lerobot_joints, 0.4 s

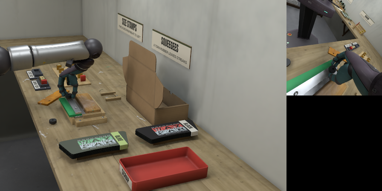R joints 29 82 85 54 -46 106 -111, 585 37 66, 0 0 -100, -78 63 0, 30, tips 15 25 124, 24 69 125, 7 69 125, -10 40 66, -21 39 60. Torso joints 604. Base. Camera 676 -1388 631, 14 92 -37, 99 -13 4
{"j1.pos": 29.1, "j2.pos": 81.7, "j3.pos": 85.0, "j4.pos": 54.2, "j5.pos": -46.4, "j6.pos": 106.1, "j7.pos": -111.1, "grip.pos": 31, "thumb_x.pos": 15.1, "thumb_y.pos": 24.6, "thumb_z.pos": 124.4, "index_x.pos": 24.2, "index_y.pos": 69.2, "index_z.pos": 125.5, "middle_x.pos": 6.7, "middle_y.pos": 69.2, "middle_z.pos": 125.2, "ring_x.pos": -9.8, "ring_y.pos": 39.9, "ring_z.pos": 65.8, "little_x.pos": -20.9, "little_y.pos": 38.7, "little_z.pos": 59.9, "t1.pos": 604.0, "forward.pos": 0.0, "left.pos": 0.0, "turn_left.pos": 0.0}

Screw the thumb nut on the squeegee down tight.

{"j1.pos": 33.0, "j2.pos": 81.7, "j3.pos": 85.7, "j4.pos": 58.3, "j5.pos": -44.7, "j6.pos": 99.4, "j7.pos": -101.3, "grip.pos": 8, "thumb_x.pos": 15.1, "thumb_y.pos": 25.8, "thumb_z.pos": 124.7, "index_x.pos": 23.2, "index_y.pos": 61.8, "index_z.pos": 125.6, "middle_x.pos": 6.7, "middle_y.pos": 60.4, "middle_z.pos": 125.3, "ring_x.pos": -9.9, "ring_y.pos": 40.2, "ring_z.pos": 65.3, "little_x.pos": -20.6, "little_y.pos": 38.6, "little_z.pos": 60.0, "t1.pos": 604.3, "forward.pos": -0.1, "left.pos": 0.0, "turn_left.pos": 0.0}
